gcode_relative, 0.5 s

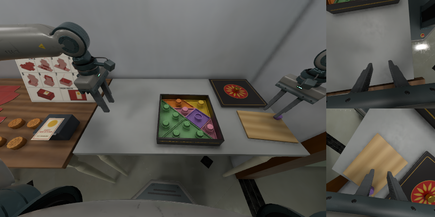R 505 -499 884, 0 1 -100, 85 53 1, 39. L 450 275 931, 0 0 -100, -100 -3 0, 49. Base. Camera 132 5 1290, 66 5 -75, 7 -100 0

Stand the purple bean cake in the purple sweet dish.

T1 G91 G1 X26.6 Y-82.1 Z-30.9 A-0.3 B-0.1 C-8.0 S39.5
T2 G91 G1 X0.0 Y-0.3 Z0.1
